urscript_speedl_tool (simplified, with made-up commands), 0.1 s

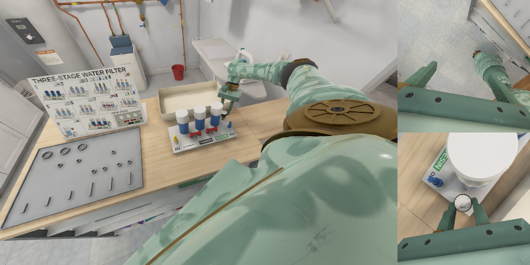R 143 509 538, -17 91 -37, -92 -1 40, 34. L -527 241 -196, 0 100 0, 73 0 69, 110. Base. Head -43 52. Camera 575, 0 79 61, 100 0 0

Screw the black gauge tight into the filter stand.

right: speedl(in_tool([0.001, -0.011, 0.000, -0.91, 0.02, 1.99]), a=5)
right: rq_move(255)
left: speedl(in_tool([0.000, 0.000, 0.000, 0.00, 0.00, 0.00]), a=5)
left: rq_move(0)
set_base([0.000, 0.000, 0.00])
set_head([0.00, 0.00])
